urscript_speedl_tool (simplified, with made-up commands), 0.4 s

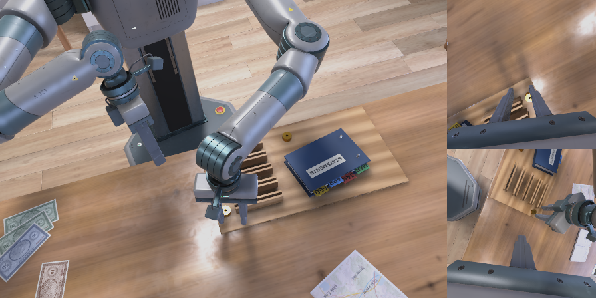R -219 685 479, 19 95 -26, 46 -32 -83, 0. L -70 837 400, 0 100 0, -100 0 9, 42. Base. Camera 868, -9 81 58, 99 11 0

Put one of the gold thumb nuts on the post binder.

right: speedl(in_tool([0.000, 0.000, 0.000, 0.00, 0.00, 0.00]), a=5)
right: rq_move(255)
left: speedl(in_tool([-0.005, 0.006, -0.053, 0.00, -0.01, 0.64]), a=5)
left: rq_move(171)
set_base([0.000, 0.000, 0.000])
